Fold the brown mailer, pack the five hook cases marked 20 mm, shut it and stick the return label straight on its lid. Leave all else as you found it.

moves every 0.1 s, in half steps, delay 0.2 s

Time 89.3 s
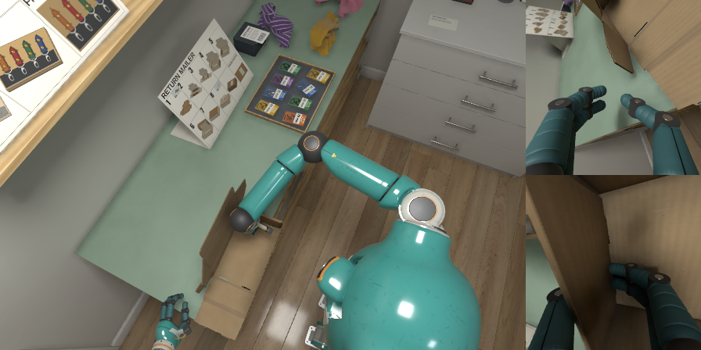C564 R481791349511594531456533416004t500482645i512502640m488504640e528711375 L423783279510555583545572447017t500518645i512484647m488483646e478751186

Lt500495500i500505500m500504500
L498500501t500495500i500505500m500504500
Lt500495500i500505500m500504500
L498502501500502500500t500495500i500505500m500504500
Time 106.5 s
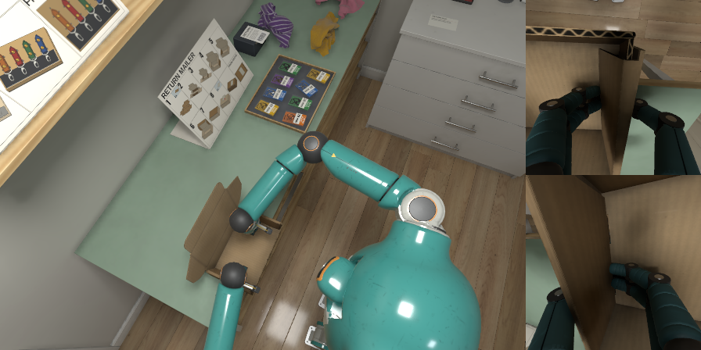C564 R481791349510595531456532416003t500482645i512502640m488503640e528711375 L465790293488599506457500410027t500520644i512475646m488476646e464736215

Lt500495499i500507499m500507499
Lt500494498i500507499m500507498
Lt500493498i500507499m500508498
Lt500492498i500508499m500508498
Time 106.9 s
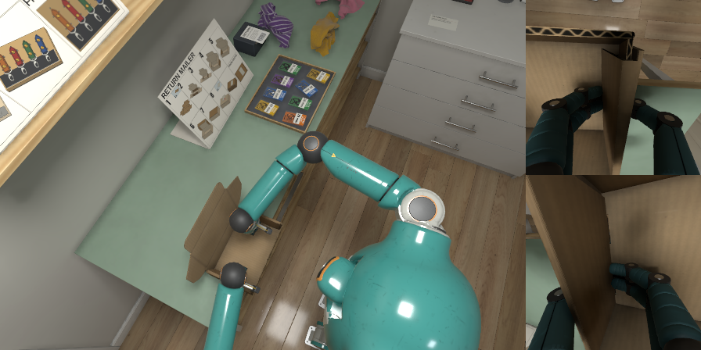C564 R481791349510595531456532416003t500482645i512502640m488503640e528711375 L465790293488599506457500410022t500518643i512478645m488479646e464736215

Li500509498m500509497
Lt500490497i500510498m500510497
Lt500489496i500510497m500511497
Lt500488496i500511497m500511497
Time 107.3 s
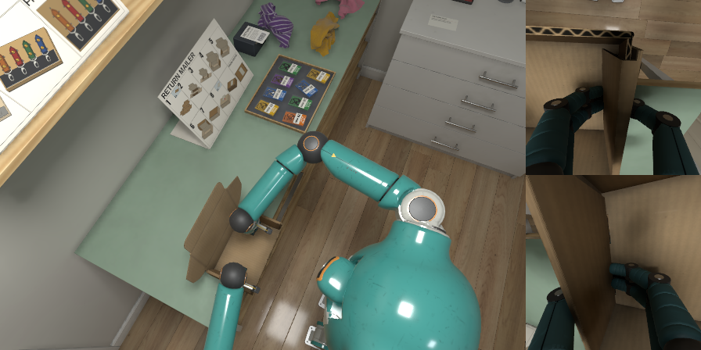C564 R481791349510595531456532416003t500482645i512502640m488503640e528711375 L465790293488599506457500410019t500516644i512480646m488481646e464736215

Lt500488495i500511497m500511497
Lt500487495i500511497m500511497
Lt500488495i500509497m500509497
Lt500495498i500502499m500503499
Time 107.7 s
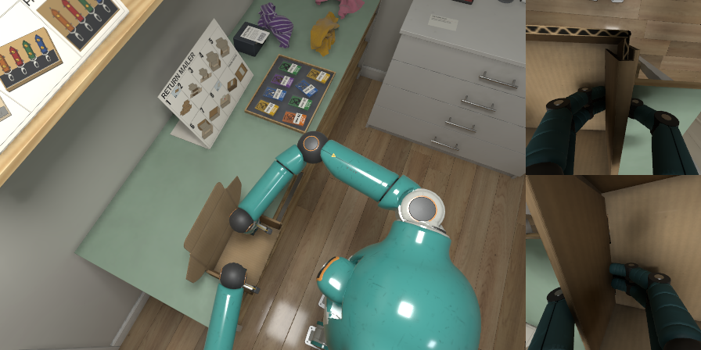C564 R481791349510594531456532416003t500482645i512502640m488503640e528711375 L465790293488599506457500410013t500514643i512484645m488484645e464736215

Lt500501500i500497500m500497500
Lt500503500i500496500m500496500
Lt500504500i500495500m500495500
Lt500504500i500495500m500495500
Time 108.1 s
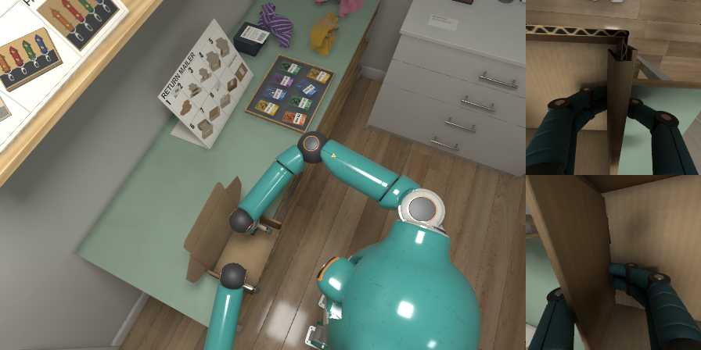C564 R481791349510594531456532416003t500482645i512502640m488503640e528711375 L464790293488599506457500410014t500515644i512483645m488484645e464736215

Lt500508501i500493501m500493501
Lt500508502i500492502m500493501
Li500493502m500494501
Li500494502m500497501
